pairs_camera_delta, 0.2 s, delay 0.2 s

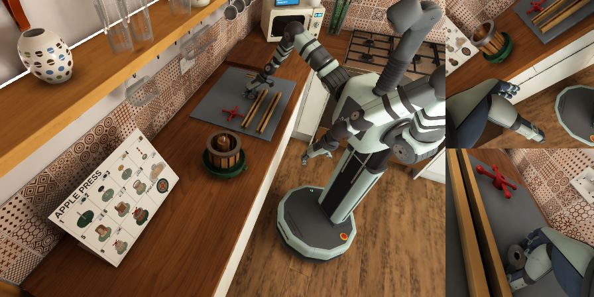R 170 -312 1514, -2 71 70, -99 5 -8, 30, tips 12 10 91, 13 68 92, 5 37 62, -9 34 55. L 382 38 1004, 40 54 74, 91 -13 -40, 81, tips 13 10 103, 18 -89 104, 3 -89 105, -11 -90 102. Base. Camera 941, -1 -66 -75

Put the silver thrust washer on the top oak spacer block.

R: position x=+0 y=+2 z=+2 rotation rx=-0.1 ry=-0.1 rz=+0.3 grip=-10 thumb thumb_x=+1 thumb_y=+7 thumb_z=-1 index index_x=+1 index_y=-8 index_z=+0 middle middle_x=-1 middle_y=+0 middle_z=+0 ring ring_x=+1 ring_y=+0 ring_z=+0 | L: position x=+0 y=+0 z=+0 | base forward=+0 left=+0 turn_left=+0.0
